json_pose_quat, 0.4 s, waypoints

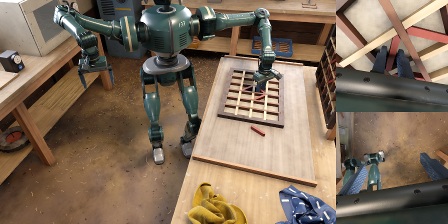R 370 -388 1071, 0 0 -100, 0 -100 0, 110. L 325 463 829, 0 0 -100, 26 -97 0, 22. Base. Camera 1356 -236 1715, -74 12 -67, 20 98 -5
{"right": {"position": [0.370, -0.388, 1.071], "rotation": [0.000, 1.000, 0.000, 0.000], "gripper": 0.110}, "left": {"position": [0.325, 0.463, 0.829], "rotation": [0.001, -0.992, -0.129, -0.002], "gripper": 0.022}, "base": [0.000, 0.000, 0.000]}

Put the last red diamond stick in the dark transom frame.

{"left": {"position": [0.332, 0.459, 0.862], "rotation": [0.001, -0.991, -0.130, -0.002]}}
